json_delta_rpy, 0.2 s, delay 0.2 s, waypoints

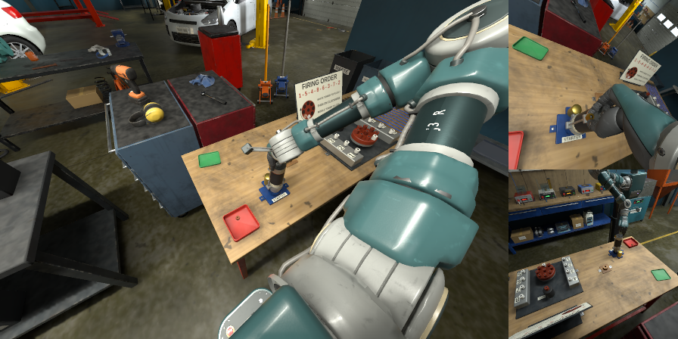R 409 -366 1059, 0 1 -100, 79 -61 0, 0, tips 11 36 124, 16 57 126, 6 44 68, -10 40 60, -21 40 55. Base. Head -38 50. Camera 113 -53 1549, 50 -39 -77, -62 -79 0

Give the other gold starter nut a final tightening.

{"arm": {"position": {"x": -1.6, "y": -0.8, "z": -0.1}, "rotation": {"roll": -0.3, "pitch": 0.3, "yaw": -33.0}, "thumb": {"thumb_x": 10.6, "thumb_y": 27.0, "thumb_z": -12.1}, "index": {"index_x": 6.0, "index_y": -29.0, "index_z": -14.0}, "middle": {"middle_x": 0.0, "middle_y": 0.1, "middle_z": -4.3}, "ring": {"ring_x": 0.0, "ring_y": 1.0, "ring_z": -3.0}, "little": {"little_x": -0.5, "little_y": 1.2, "little_z": -3.1}}, "base": {"forward": 0.0, "left": 0.1, "turn_left": 0.0}, "head": {"pan": 0.1, "tilt": 0.0}}
